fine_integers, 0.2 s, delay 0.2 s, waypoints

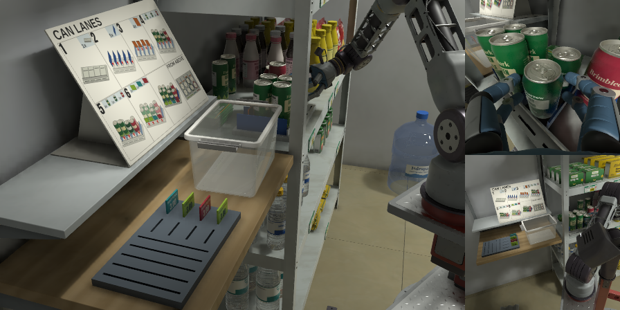R 245 -593 97, 89 -30 -35, -32 -95 0, 71, tips 19 -43 146, 18 44 146, -18 42 147, -18 -42 146. Base. Camera 1387 407 600, -59 -68 -44, -75 66 -1
24497,-59289,9715,24086,-3875,16672,7081,1863,-4269,14650,1842,4413,14636,-1842,4225,14651,-1842,-4247,14644,0,0,0

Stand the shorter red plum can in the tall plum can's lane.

22247,-58360,10534,24179,-3963,16664,7110,1855,-4283,14647,1842,4313,14636,-1842,4285,14647,-1842,-4223,14646,-4,16,0
